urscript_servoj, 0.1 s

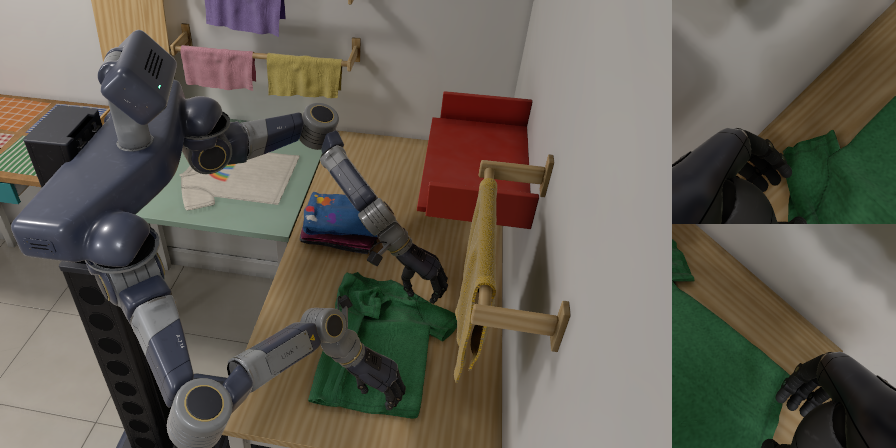R joints 44 74 -102 96 39 -62 67, 541 -153 855, -1 0 -100, 100 0 -1, 37, tips 15 21 124, 21 73 125, 4 73 125, -13 73 121, -27 75 109. L joints 36 82 -108 81 49 -41 55, 617 139 860, 8 -1 -100, -97 22 -8, 40, tips 15 -19 124, 21 -74 125, 4 -75 125, -12 -75 122, -28 -77 109. Torso joints 568. Base. Camera 591 -945 1982, -13 75 -64, 99 17 0
servoj([0.7661, 1.2902, -1.7823, 1.6804, 0.6768, -1.0787, 1.1665]) # right
rq_move(156) # right
set_thumb([0.015, 0.021, 0.124]) # right
set_index([0.021, 0.073, 0.125]) # right
set_middle([0.004, 0.073, 0.125]) # right
set_ring([-0.013, 0.073, 0.121]) # right
set_little([-0.027, 0.075, 0.109]) # right
servoj([0.6352, 1.4259, -1.8762, 1.4105, 0.8523, -0.7072, 0.9563]) # left
rq_move(148) # left
set_thumb([0.015, -0.019, 0.124]) # left
set_index([0.021, -0.074, 0.125]) # left
set_middle([0.004, -0.075, 0.125]) # left
set_ring([-0.012, -0.075, 0.122]) # left
set_little([-0.028, -0.077, 0.109]) # left
set_torso([0.568])
set_base([0.000, 0.000, 0.0000])

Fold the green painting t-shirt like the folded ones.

servoj([0.7315, 1.3038, -1.7588, 1.6173, 0.7125, -1.0599, 1.1327]) # right
set_thumb([0.015, 0.020, 0.124]) # right
set_little([-0.028, 0.074, 0.110]) # right
servoj([0.5991, 1.4362, -1.8820, 1.3408, 0.9173, -0.6388, 0.8734]) # left
set_index([0.021, -0.075, 0.125]) # left
set_ring([-0.012, -0.075, 0.121]) # left
set_base([0.000, 0.000, 0.0001])
